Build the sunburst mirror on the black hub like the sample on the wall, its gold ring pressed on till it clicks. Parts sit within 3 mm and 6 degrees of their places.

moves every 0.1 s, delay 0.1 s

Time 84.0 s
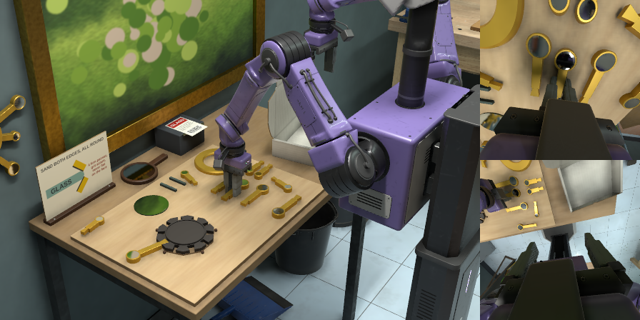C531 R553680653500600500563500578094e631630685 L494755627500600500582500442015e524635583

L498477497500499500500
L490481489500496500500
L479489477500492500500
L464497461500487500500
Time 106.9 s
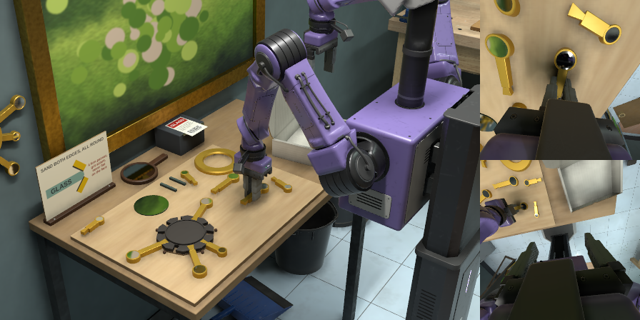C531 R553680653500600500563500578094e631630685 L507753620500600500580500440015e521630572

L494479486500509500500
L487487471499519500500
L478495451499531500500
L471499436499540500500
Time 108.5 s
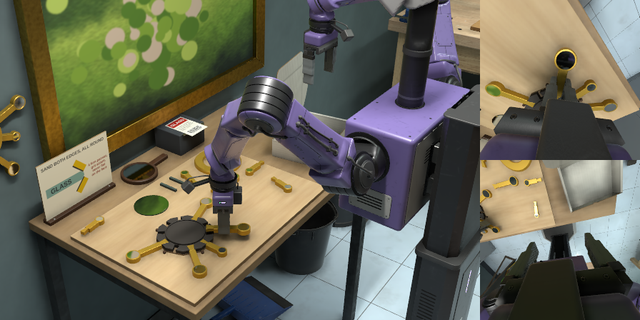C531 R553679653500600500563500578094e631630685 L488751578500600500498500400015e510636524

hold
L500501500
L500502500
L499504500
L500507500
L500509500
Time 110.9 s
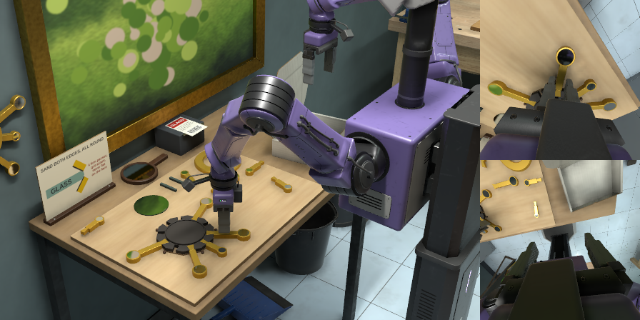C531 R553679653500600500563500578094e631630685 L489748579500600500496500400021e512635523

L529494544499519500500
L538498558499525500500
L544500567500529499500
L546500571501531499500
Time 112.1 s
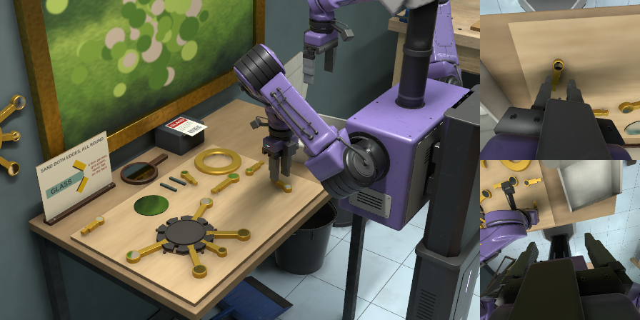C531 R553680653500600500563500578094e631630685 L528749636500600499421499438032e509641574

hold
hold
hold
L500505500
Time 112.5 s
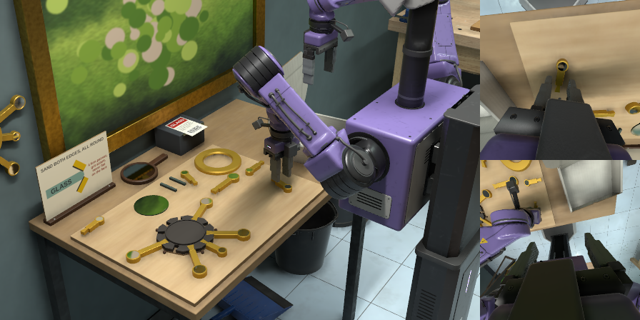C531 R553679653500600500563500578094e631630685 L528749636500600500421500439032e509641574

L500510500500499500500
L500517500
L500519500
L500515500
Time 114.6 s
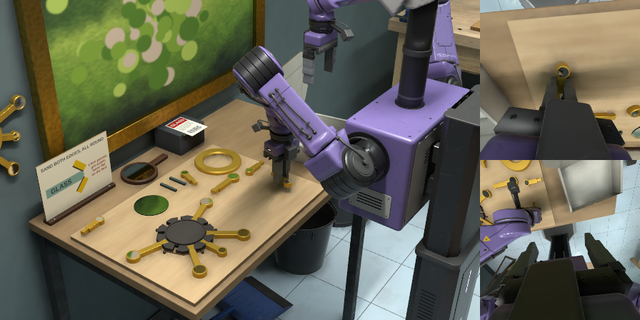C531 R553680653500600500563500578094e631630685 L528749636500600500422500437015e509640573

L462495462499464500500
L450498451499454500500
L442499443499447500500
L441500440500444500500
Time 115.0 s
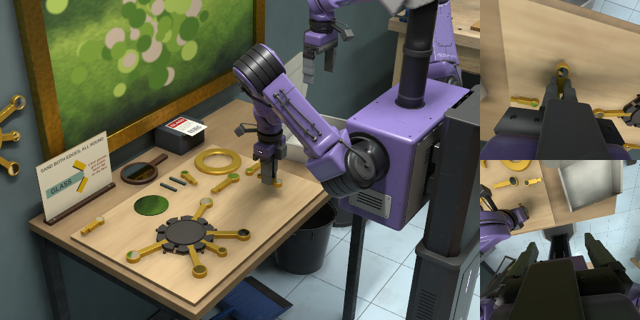C531 R553680653500600500563500578094e631630685 L514747623500600500457500410015e509635559

L441500440500443500500
L441501441499444500500
L445503446499448500500
L453507453498456501500
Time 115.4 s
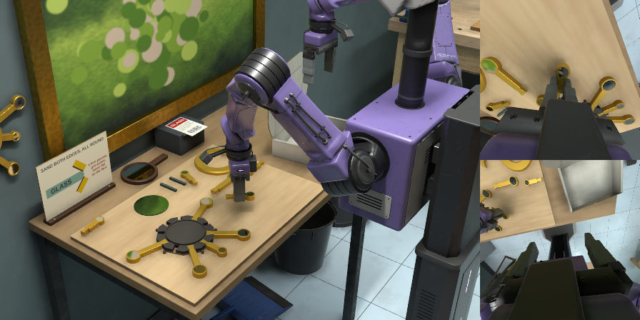C531 R553679653500600500563500578094e631630685 L493747602501600501524501403015e510632545

L468511468499470501500
L482513482499483501500
L492510494499493501500
L497506498
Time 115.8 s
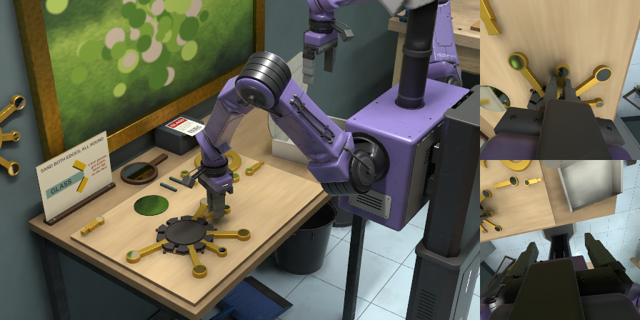C531 R553679653500600500563500578094e631630685 L482751592501600501556500417015e509633544

hold
hold
hold
hold
hold
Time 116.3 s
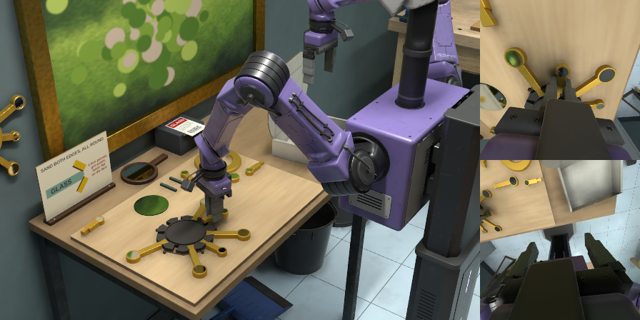C531 R553680653500600500563500578094e631630685 L482752591500600500557500418015e509633545

hold
L500501500
L500504500
L500507500
L500509500
L500510500
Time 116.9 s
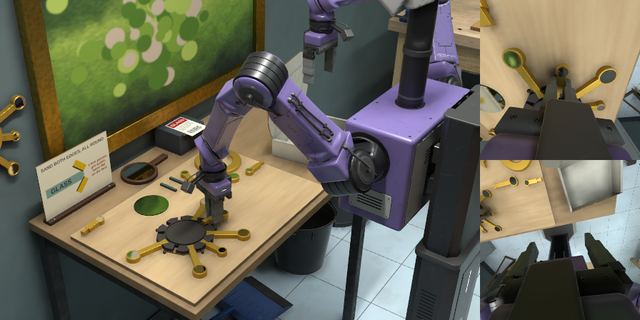C531 R553680653500600500563500578094e631630685 L482754591500600500557500418015e508633546

L500508500
L500506500
hold
hold
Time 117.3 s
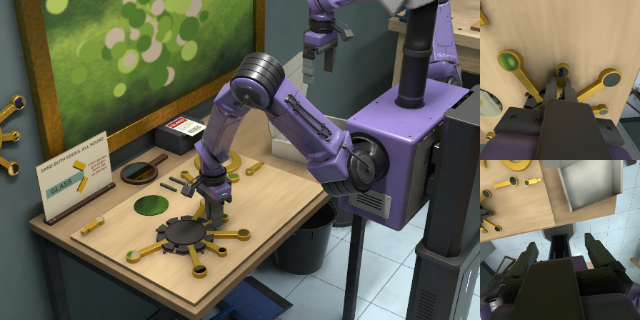C531 R553679653500600500563500578094e631630685 L481756591500600500557500418015e507634547

hold
L500500500500500500510
L500500500500500500506
hold
hold
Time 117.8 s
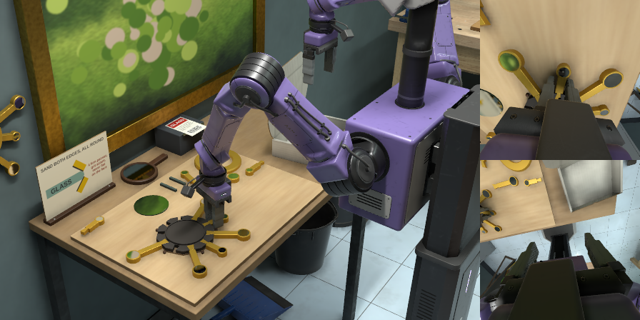C531 R553680653500600500563500578094e631630685 L481756592500600500557500418021e507634547

hold
hold
L500495500
L500489500
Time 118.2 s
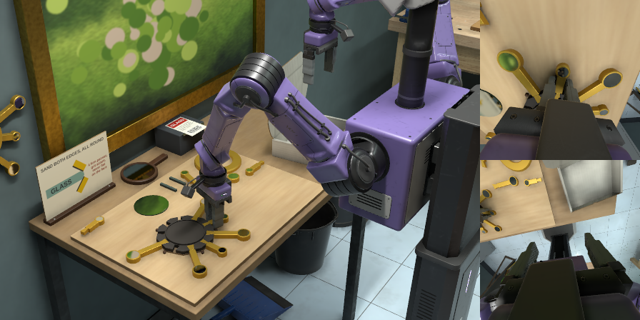C531 R553680653500600500563500578094e631630685 L481756591500600500557500418021e507634547

L501479500
L502474503
L509477513500498500500
L517486527500496500511
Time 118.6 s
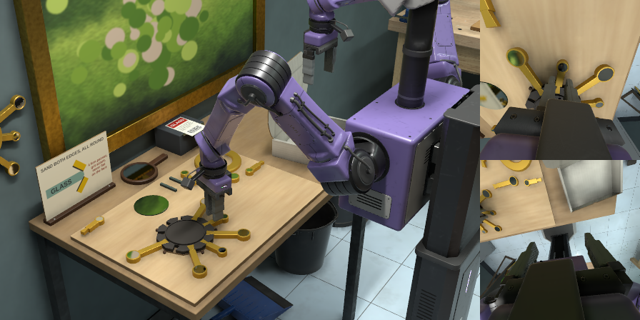C531 R553679653500600500563500578094e631630685 L482748593500600500557500418021e511631544

L528494545500494500500
R500500501 L536498560500492500500
L542499569500491499500
L545500572500491499500
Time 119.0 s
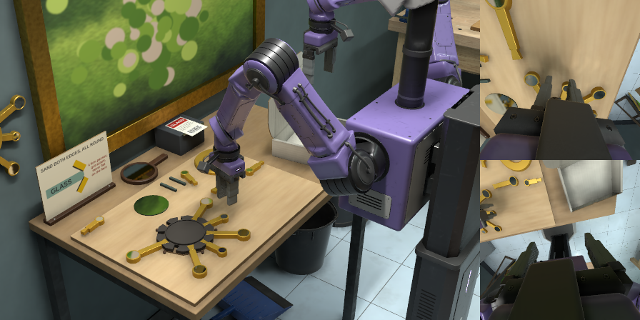C531 R553679653500600500563500578094e631630685 L494746611499600499565500424032e516629559

L546500572501491499500
L546501572501491500500
L544501571501490500500
L542502567501491500500
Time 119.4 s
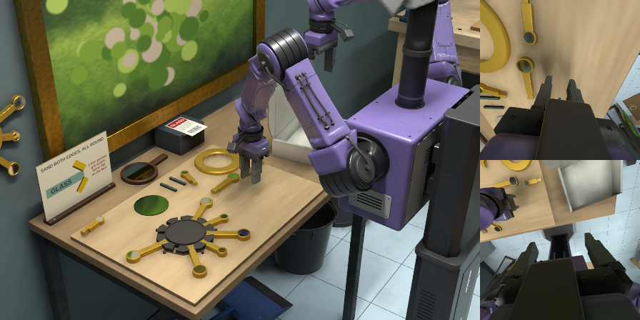C531 R553679653500600500563500578094e631630685 L510747636500600499573500431032e524632579

L534504554501493499500
L524506538501495499500
L512507520
L505506509
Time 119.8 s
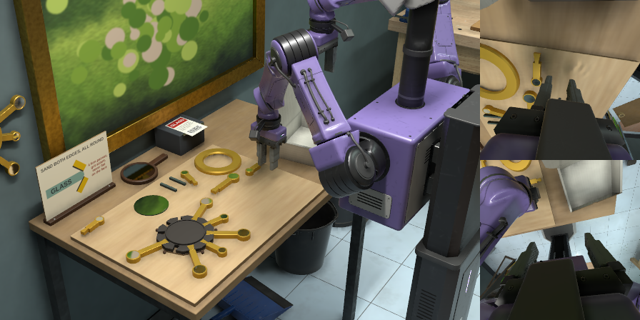C531 R553679653500600500563500578094e631630685 L520749651500600499577499437032e530637590

hold
hold
hold
B501500500
B509500500
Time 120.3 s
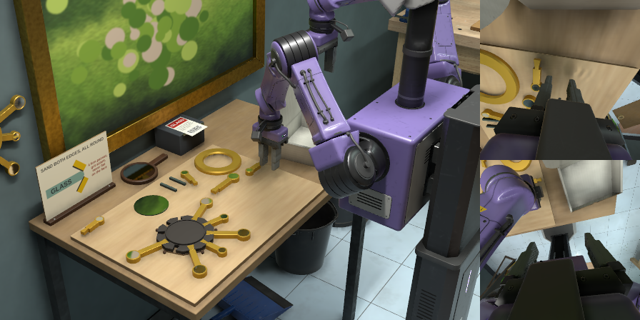C531 R553679653500600500563500578094e631630685 L521749652500600500578500437032e530638591

L499500500 B523500499
B534500499
B533500499
B521500500
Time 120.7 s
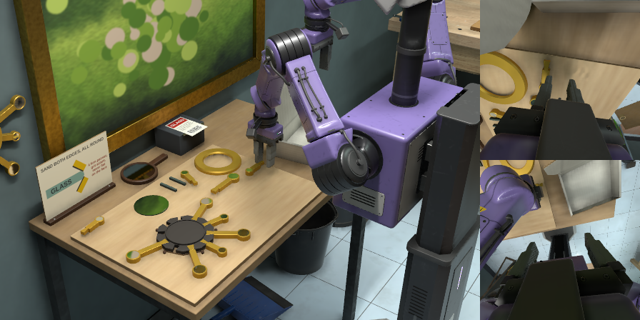C531 R546679659500600500563500578094e622630692 L513749658500600500577500437032e521638598

hold
hold
hold
hold
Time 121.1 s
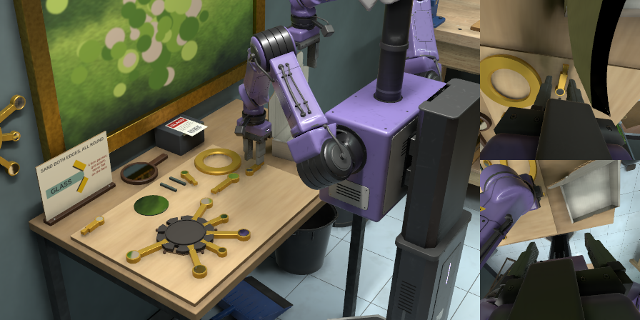C531 R544679661500600500563500578094e621630693 L511749660500600500577500437032e520638599

hold
hold
hold
hold
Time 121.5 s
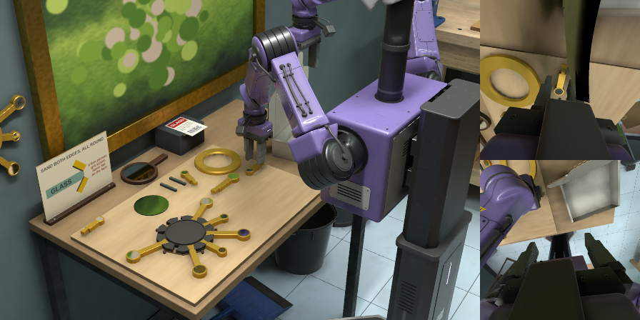C531 R543680662500600500563500578094e621630693 L510750660501600500577499437032e520638599

hold
hold
hold
L500505498
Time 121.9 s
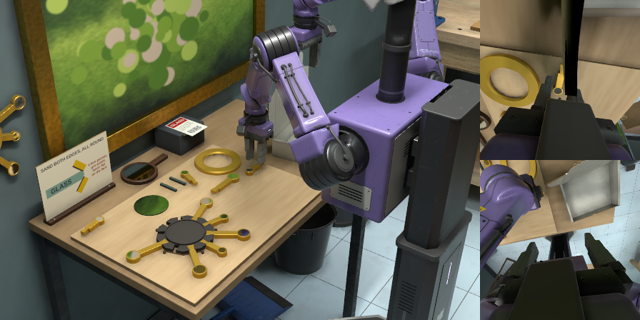C531 R543680661500600500563500578094e621630693 L511749660501600500577500437032e520638599

L500510496500499500500
L500516496
L499518499
L499514500
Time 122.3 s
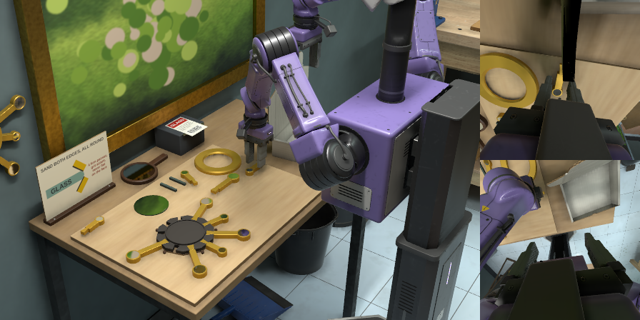C531 R543679661500600500563500578094e621630693 L511753659501600500578499437032e519640600

hold
hold
hold
L500499500500500500468
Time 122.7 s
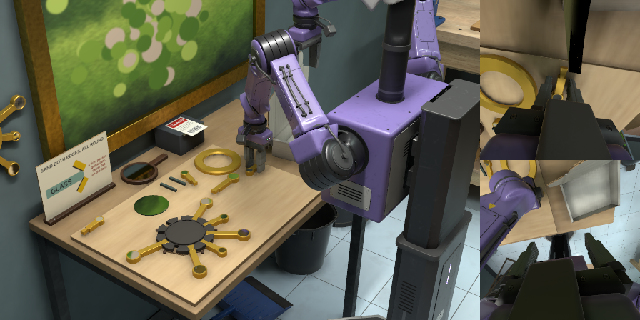C531 R543679661500600500563500578094e621630693 L510756659501600500578499437032e519641601

hold
hold
hold
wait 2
L500495500
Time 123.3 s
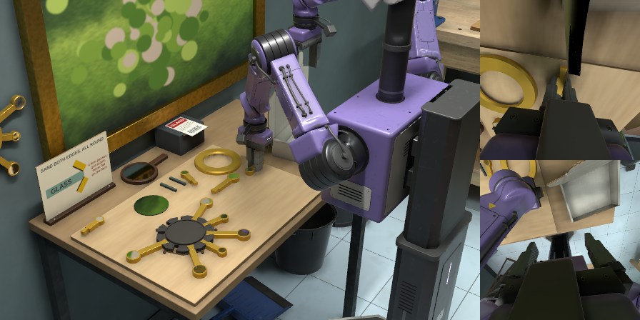C531 R543679661500600500563500578094e621630693 L510756659501600500578499437015e519641601

L500489500
L500478499
L499471496
L493473486500499500500
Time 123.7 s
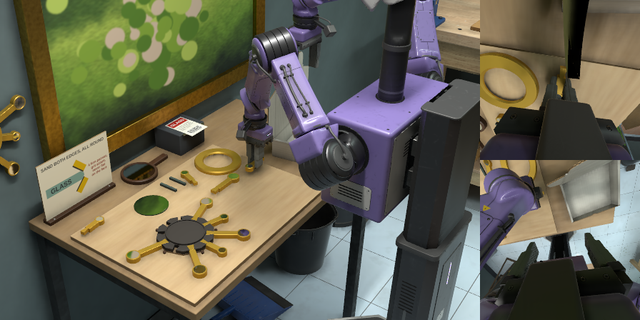C531 R543679661500600500563500578094e621630693 L510749659500600500578500437015e519637598

L486482472500497500500
L475492452500495500500
L467497438500494500500
L463499428500493500500
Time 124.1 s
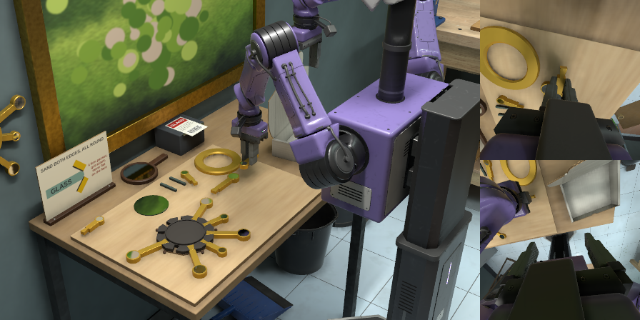C531 R543679661500600500563500578094e621630693 L503745645500600501581500441015e517630587

L462500425499493500500
L462500424499493500500
L461500425499493500500
L461500424499493500500
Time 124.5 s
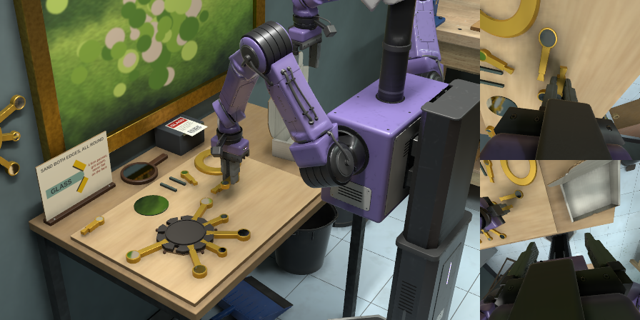C531 R543679661500600500563500578094e621630693 L489745619501600501586500448015e511626569

L460500424499493500500
L461500424499493501500
L461500424499493501500
L461500424499493501500
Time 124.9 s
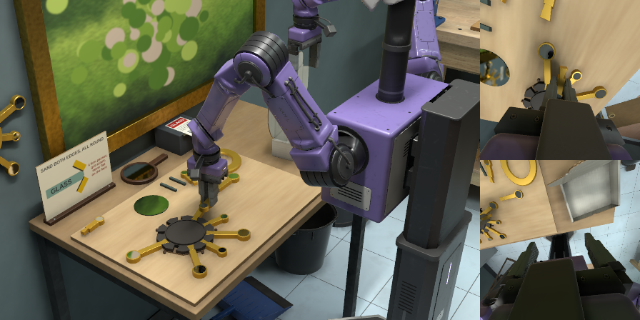C531 R543679661500600500563500578094e621630693 L475745593501600501590500456015e509626550

L460500424498493500500
L461502426498493500500e499508467
L463505430498493500500e498506483
L471511444499494501500e493505497
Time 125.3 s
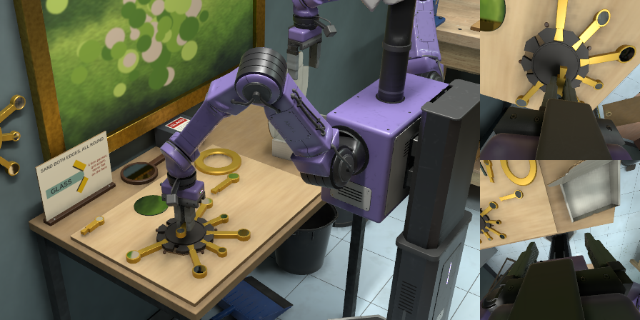C531 R543679661500600500563500578094e621630693 L461746567502600501593499463015e508629537

L479515461499496501500e489506502
L489516480
L494513491
L498507498
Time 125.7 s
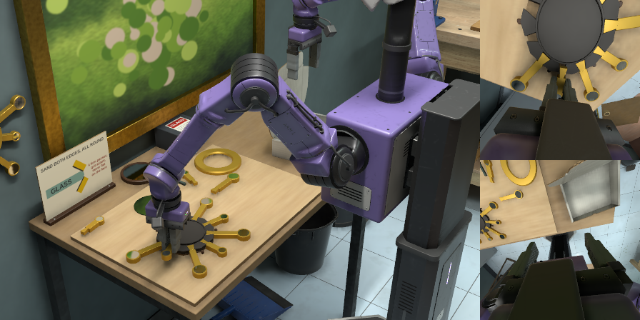C531 R543679661500600500563500578094e621630693 L456751557501600500594499467015e505631537

hold
hold
hold
L500501500
L500502500500499500500
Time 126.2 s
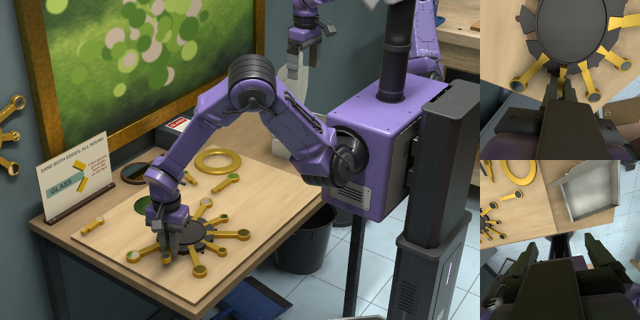C531 R543679661500600500563500578094e621630693 L456751557501600500594499467015e504631537

L500504500
L500506500
L500509500
L500510500
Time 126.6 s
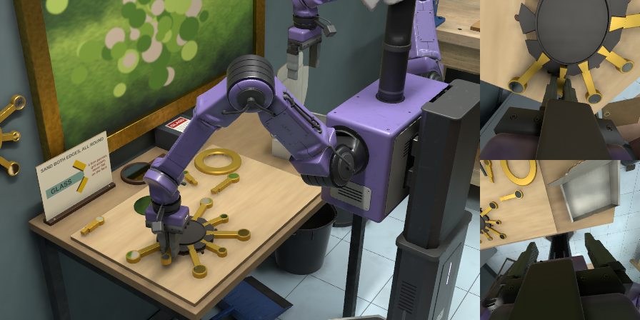C531 R543679661500600500563500578094e621630693 L456753557501600500595499468015e503632538

L500508500
L500506500
hold
hold
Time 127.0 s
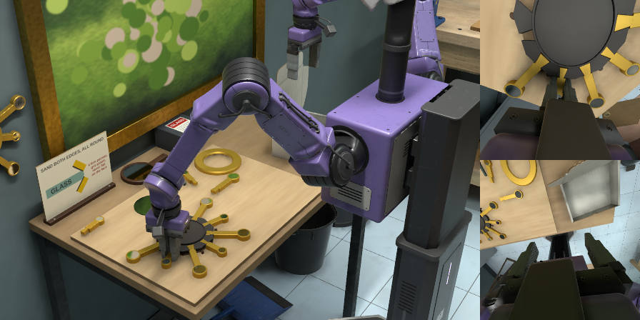C531 R543679661500600500563500578094e621630693 L455756557501600500595499468015e501633538

hold
hold
L500501500500500500510
L500501500500500500506
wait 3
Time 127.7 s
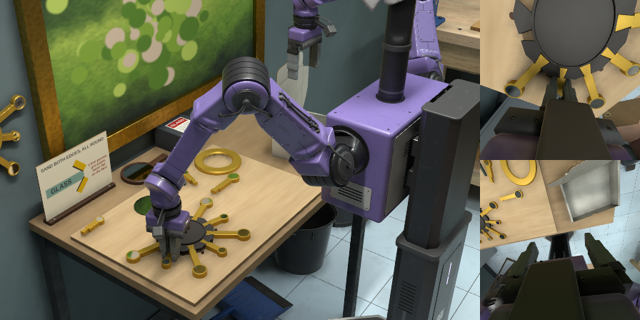C531 R543679661500600500563500578094e621630693 L455756557500600500595500468019e501633539

L500500500
hold
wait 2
L500495500
L500490500
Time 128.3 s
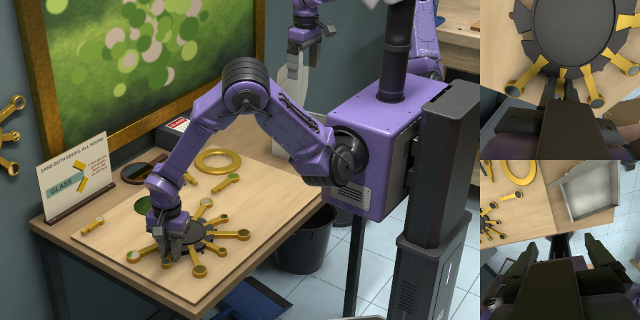C531 R543679661500600500563500578094e621630693 L456756557500600500595500468021e501633539

L500480501
L497474502e515489500
L486478508500502500500e506494508
L472486515500504500511e491504512
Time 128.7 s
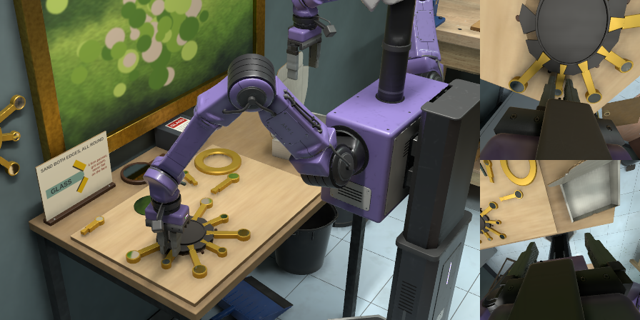C531 R543679661500600500563500578094e621630693 L455749557500600500595500468021e506630539

L454496526500506500500e474517515
L439499534500507500500e463527517
L430501539500508500500e457536522
L426500541500508500500e457542526
